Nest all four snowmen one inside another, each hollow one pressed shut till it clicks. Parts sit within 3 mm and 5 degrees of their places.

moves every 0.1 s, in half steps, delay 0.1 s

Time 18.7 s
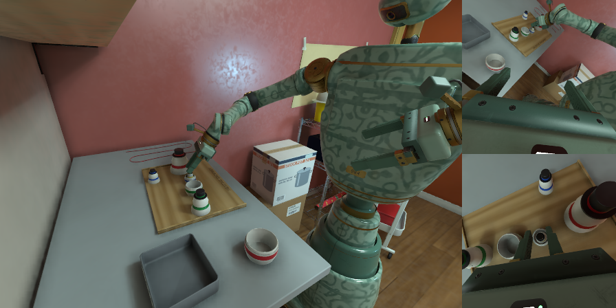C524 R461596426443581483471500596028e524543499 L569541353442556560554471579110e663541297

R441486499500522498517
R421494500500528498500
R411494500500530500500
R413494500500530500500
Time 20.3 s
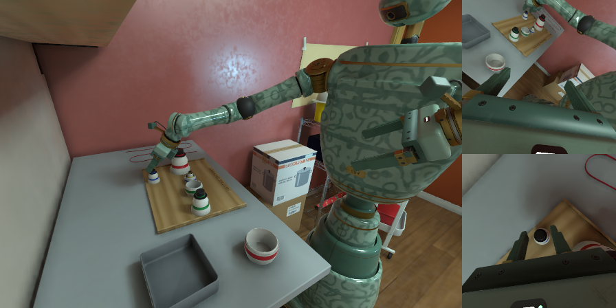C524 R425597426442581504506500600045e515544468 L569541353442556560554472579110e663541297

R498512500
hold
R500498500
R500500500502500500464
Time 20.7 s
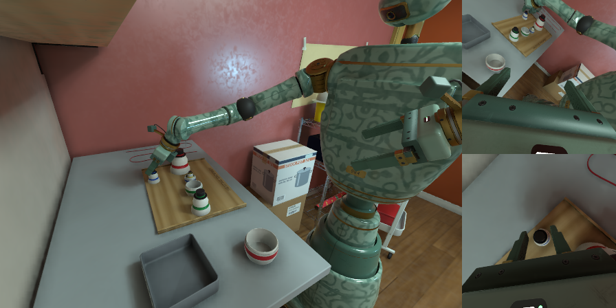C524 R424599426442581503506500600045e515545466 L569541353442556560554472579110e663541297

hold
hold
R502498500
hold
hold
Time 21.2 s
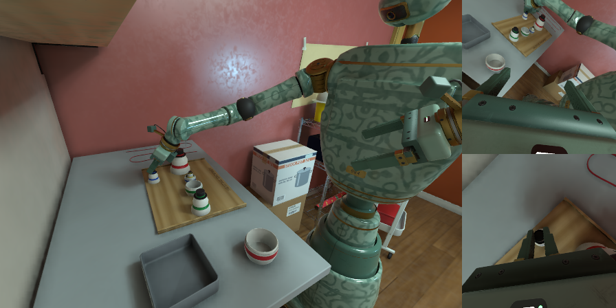C524 R424599426442581504506499600018e515545465 L569541353442556560554472579110e663541297

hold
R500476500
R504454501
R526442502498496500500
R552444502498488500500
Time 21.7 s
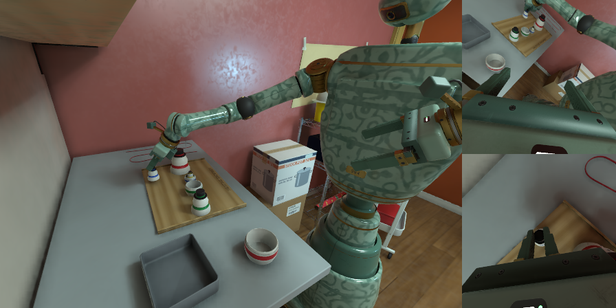C524 R425594426442581504506499600019e514544467 L569541353442556560554471579110e663541297

R576454506500482500500
R594468507500478498500
R604484506500474498500
R607494505500472498500
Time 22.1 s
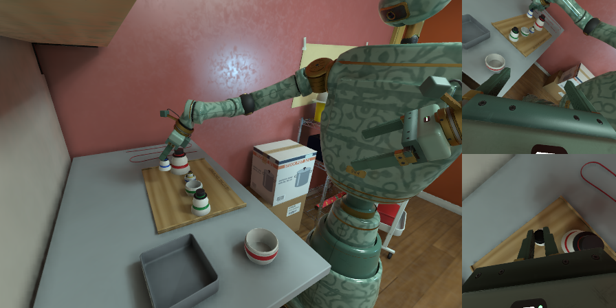C524 R440585427441581497494500600018e517543485 L569541353442556560554471579110e663541297

R603500504500476498500
R594502505500478498500
R576502504500482498500
R554502503500488498500
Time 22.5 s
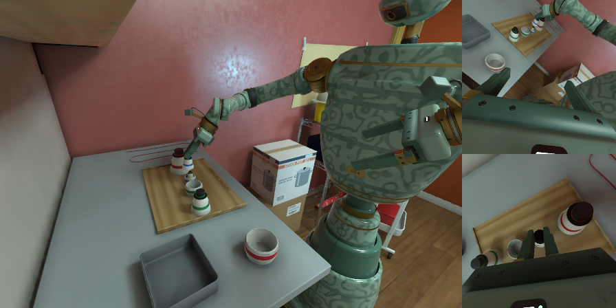C524 R461584428442580486476499597018e523538502 L569541353442556560554471579110e663541297

R526502500
R508502499
R502500500
hold
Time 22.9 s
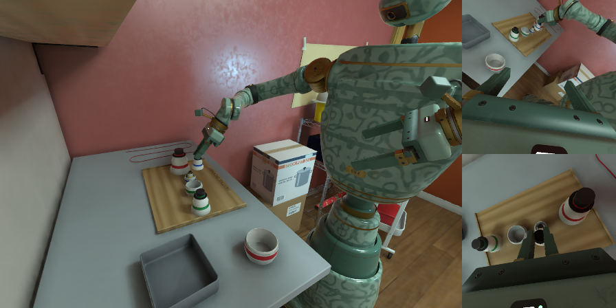C524 R469584428444581484471500596018e524535505 L569541353442556560554471579110e663541297

R498500500
R483500495500500498500
R469504491501500496500
R465514488
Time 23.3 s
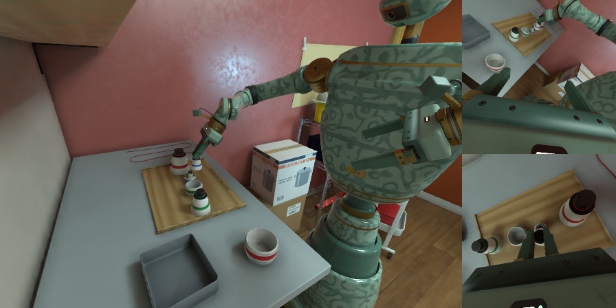C524 R466584428445582484471500596018e524536504 L569540353442556560554472579110e663541297

R471524491500500498500
R485528496
R494528499
R500518500
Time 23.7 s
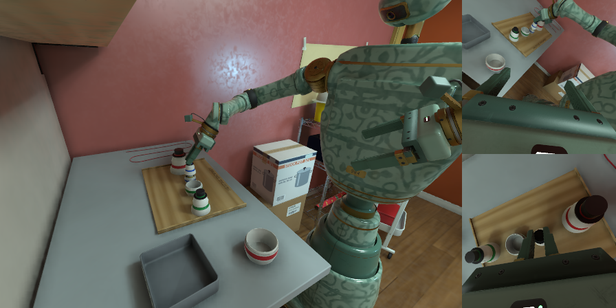C524 R461590426446583484471500596018e522540500 L569541353442556560554472579110e663541297

R502506500
hold
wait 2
R500500500
R500506500
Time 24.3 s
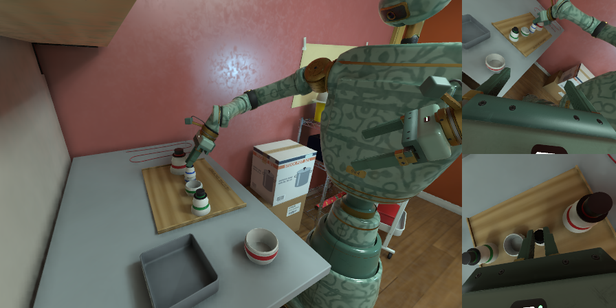C524 R461591426446583484471500596018e523541499 L569541353442556560554472579110e663541297

R500510500
R502514500
R502514500
R500512500
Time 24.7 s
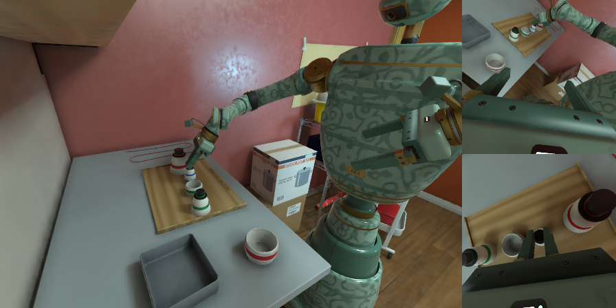C524 R461594426446583484471500596018e523542499 L569541353442556560554472579110e663541297

R500512502
R500514502
hold
hold
R500494500
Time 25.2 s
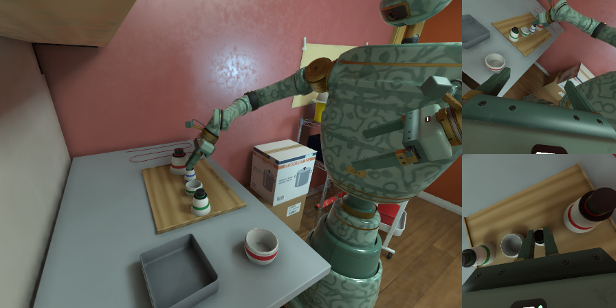C524 R461594426445582483471500596018e523542499 L570540353442556560554472579110e663541297

R502474500
R503450496
R511440492500496500500
R526442476500492500500 L502498500
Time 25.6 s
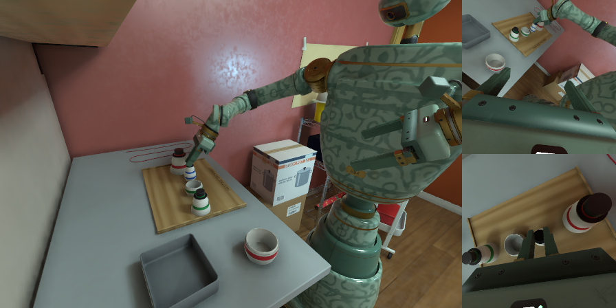C524 R461589425446582484471500596018e522540500 L569541353442556560554471579110e663541297

R541450460500488502500e495500491
R550470451500486502500e496512485
R554488452498486502500
R545498461498488502500
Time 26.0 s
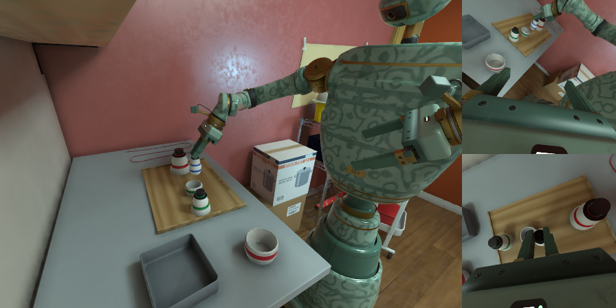C524 R469579418446582479463500593018e521539498 L569540353442556560554472579110e663541297

R529500472500492502500
R514500486
R505500495500498500500
hold
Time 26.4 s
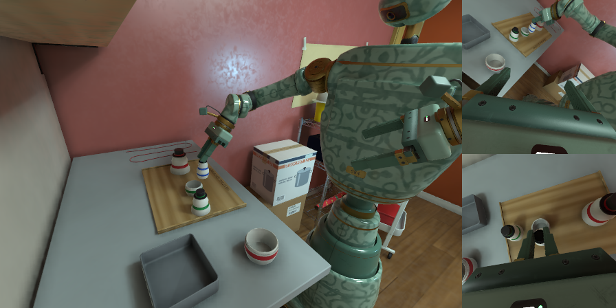C524 R476579412447581476458500591018e521542495 L569540353442556560554472579110e662541297

hold
R481502491500500498500
R462508482
R463518480500500498500
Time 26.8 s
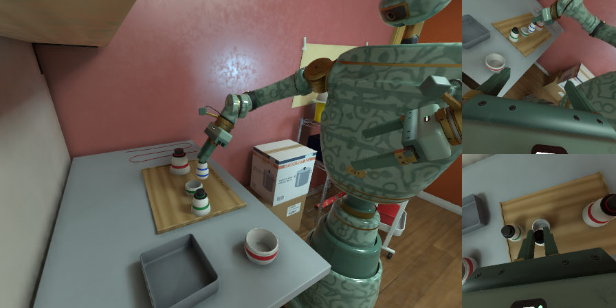C524 R474579411448581475457500590018e520542494 L569540353442556560554472579110e662541297

R472528485
R485532494500500500500
R496536499
R502536500
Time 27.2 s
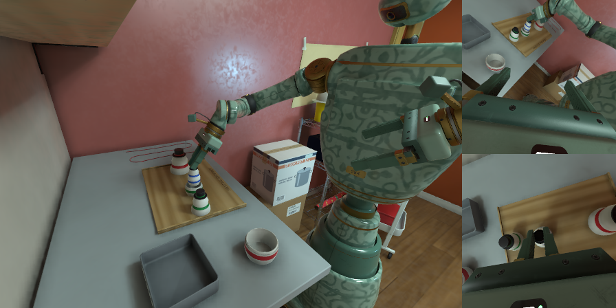C524 R468585408449582476457500590018e520545489 L569540353442556560554472579110e662541297

R502534502
R502526502
R500516500
hold
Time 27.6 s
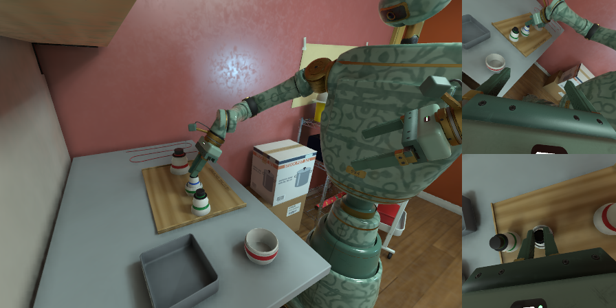C524 R468592408449582476457500590018e521548489 L569540353442556560554472579110e662541297

R502502500500500500517
hold
hold
R500498500
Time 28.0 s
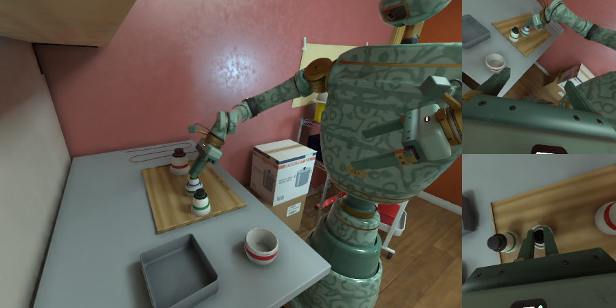C524 R468593408449582476457500590018e521548489 L569540353442556560554472579110e662541297

hold
hold
hold
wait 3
R502478500
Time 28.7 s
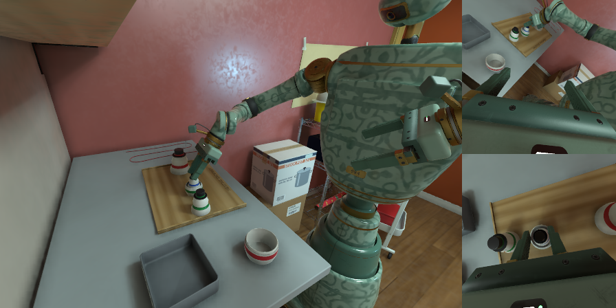C524 R468593408449582476457500590035e521548489 L569540353442556560554472579110e662541297

R505456493500498500500
R521452469500492500500
R541464444500484500522
R552484425500478500500
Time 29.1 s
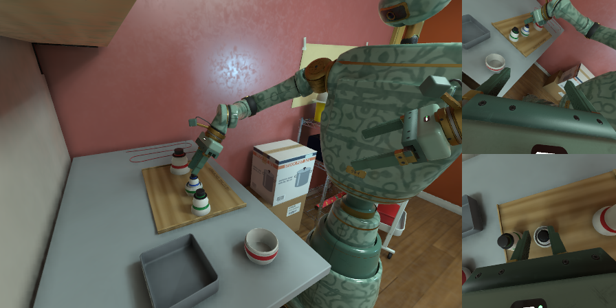C524 R470586405449582474455500589035e520546488 L569540353442556560554472579110e662541297

R552502425500478500500
R542512442500484500500
R528514462500490500500
R515508482
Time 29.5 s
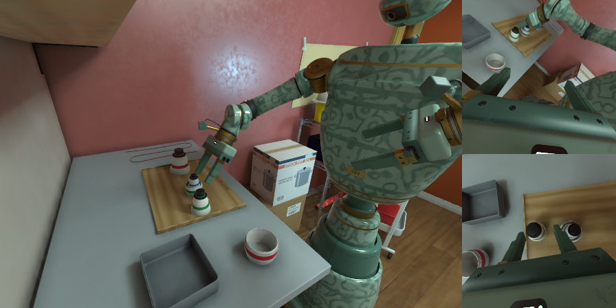C524 R481585390453582467442500582057e519550479 L569540353442556560554471579110e662541297

hold
R502500500
hold
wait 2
R489512494
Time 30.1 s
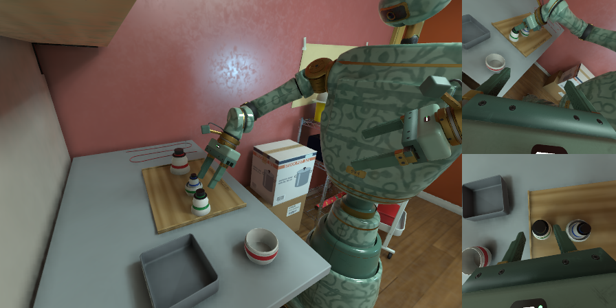C524 R482587387454582466441500581057e519551477 L569540353442556560554472579110e662541297

R478524486e505514481
R480526485
R487524490
R493522495
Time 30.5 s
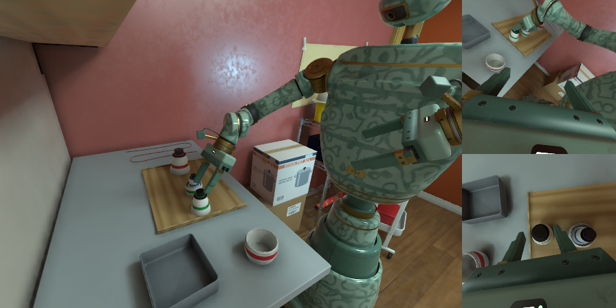C524 R479591385454582467441500581057e520553474 L569541353442556560554471579110e662541297

R496522497
R498514500500498500500
hold
R500498502500500500500
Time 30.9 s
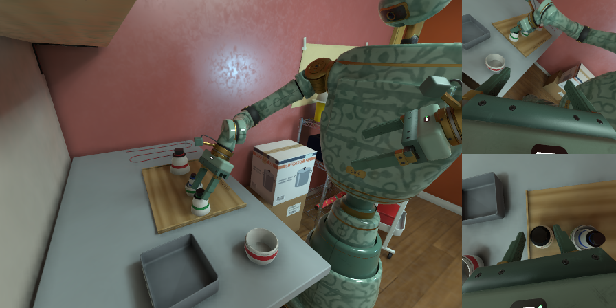C524 R478595384454582466440500580057e521554473 L569540353442556560554472579110e662541297

hold
R502498500500500500460
R502500500500500500460
R500500500500500500473
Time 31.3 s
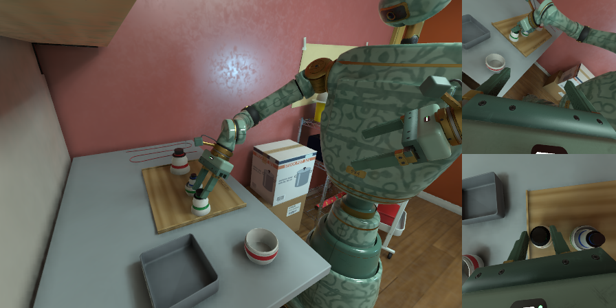C524 R478595384455582466440500580029e521554473 L569540353442556560554472579110e662541297

hold
hold
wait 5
R500478500
R502452502
